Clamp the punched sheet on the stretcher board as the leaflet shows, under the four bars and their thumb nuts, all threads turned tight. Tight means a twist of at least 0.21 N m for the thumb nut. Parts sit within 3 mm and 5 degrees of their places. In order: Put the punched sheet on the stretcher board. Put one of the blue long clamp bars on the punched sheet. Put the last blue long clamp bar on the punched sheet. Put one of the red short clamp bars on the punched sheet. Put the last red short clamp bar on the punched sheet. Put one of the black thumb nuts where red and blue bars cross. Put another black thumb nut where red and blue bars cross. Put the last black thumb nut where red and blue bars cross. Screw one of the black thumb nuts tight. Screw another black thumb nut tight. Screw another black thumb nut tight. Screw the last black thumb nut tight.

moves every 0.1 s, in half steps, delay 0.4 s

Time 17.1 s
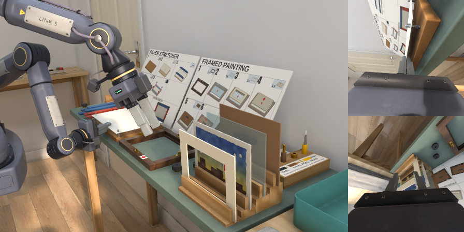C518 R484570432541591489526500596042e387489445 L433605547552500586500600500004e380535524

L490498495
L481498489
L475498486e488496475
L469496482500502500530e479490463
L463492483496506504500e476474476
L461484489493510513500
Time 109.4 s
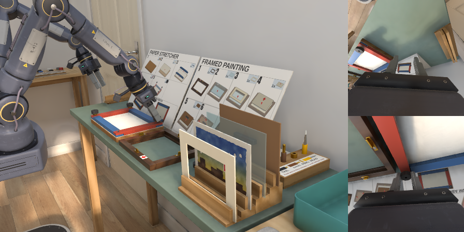C518 R479602548541590513470501595027e408494508 L410585629543590489524501597042e320491623

hold
hold
R500498498
hold
hold
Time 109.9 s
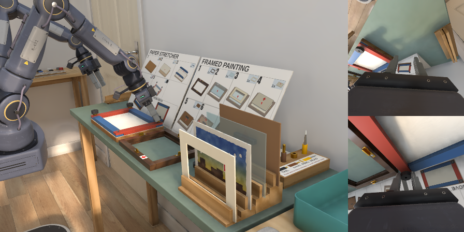C518 R479602548543590505487500599027e406494514 L410585629543590489524501597042e320491623

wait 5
R498498498500500500511
hold
hold
hold
hold
R496492500
R494480498500500500504
R497464484502504500500
R503450460502510498500
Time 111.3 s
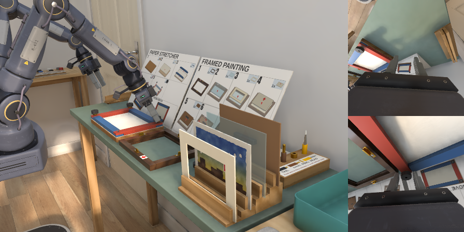C518 R479602548543590505487501599038e406494514 L411585629543590489524501597042e320491623

R513454433500514498500 L498498498
R524464412500516500500
R533480401500516500500
R539486395500516500500
R539492397500514498500
